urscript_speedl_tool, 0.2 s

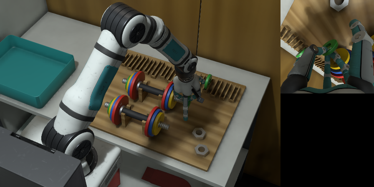R 146 1241 1143, 10 97 20, -89 0 45, 7, tips 0 -12 146, 89 -29 145, 6 10 146, -6 9 146, -90 -29 145. Base. Camera 1354, -2 73 69, 100 3 0

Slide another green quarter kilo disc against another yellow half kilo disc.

speedl(in_tool([0.000, 0.035, -0.001, 0.00, 0.00, 0.00]), a=5)
rq_move(237)
set_thumb([0.000, 0.000, 0.000])
set_index([0.000, 0.000, 0.000])
set_middle([0.000, 0.000, 0.000])
set_ring([0.000, 0.000, 0.000])
set_little([0.000, 0.000, 0.000])
set_base([0.000, 0.000, 0.00])
